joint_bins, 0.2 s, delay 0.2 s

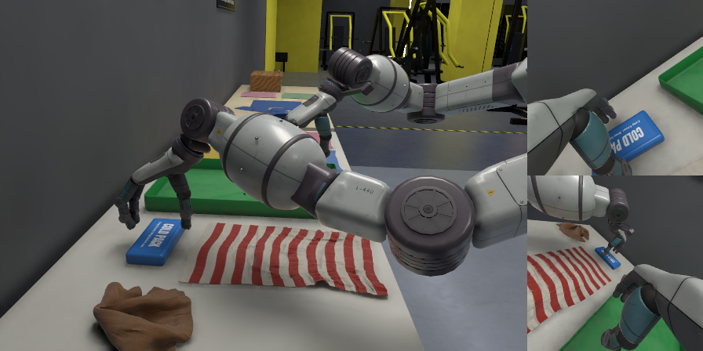R joints 75 59 -44 122 58 -76 32, 673 -232 149, 1 1 -100, 94 35 1, 72, tips 21 12 154, 30 104 155, 6 104 155. L joints 89 8 -50 61 26 -74 37, 979 -21 64, 0 -1 -100, -100 2 0, 94, tips 21 -1 153, 30 -115 155, 6 -115 155. Torso joints 453. Base. Camera 701 849 465, 6 -95 -32, -100 -7 2

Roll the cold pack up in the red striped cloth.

131 119 126 119 124 127 127 158 128 128 128 128 128 128 128 128 128 125 133 129 138 130 126 125 166 128 125 128 128 129 128 128 129 128 128 128 128 128
